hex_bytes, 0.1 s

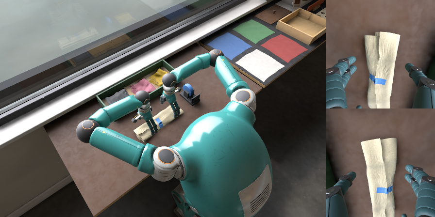R 15 1048 792, 0 100 -1, 65 -1 -76, 112, tips 0 -65 145, 12 64 147, -12 64 147. L -111 1049 679, 2 100 0, -65 1 76, 112, tips 0 65 146, 12 -64 147, -12 -64 147. Base. Camera 1119, -2 80 60, 100 2 0

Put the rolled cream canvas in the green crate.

7FF80081A8008008001D98008008008008008008008008007FE7FF81D8008008001D2800800800800800800800800800800800800
